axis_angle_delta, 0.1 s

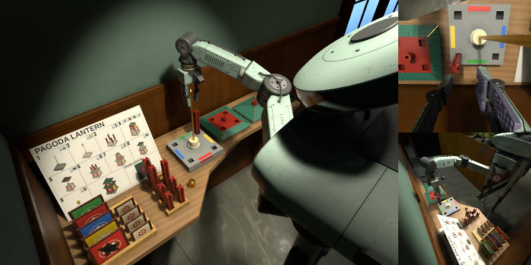R 793 -199 247, 1 -1 -100, 13 99 -1, 35. Base. Camera 56 422 889, 56 -50 -66, -69 -73 -4

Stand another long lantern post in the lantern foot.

position: 0.0 4.7 1.7; rotation: 0.22 0.98 0.00 0.5; gripper: 3.8
base: 0.0 0.0 0.0
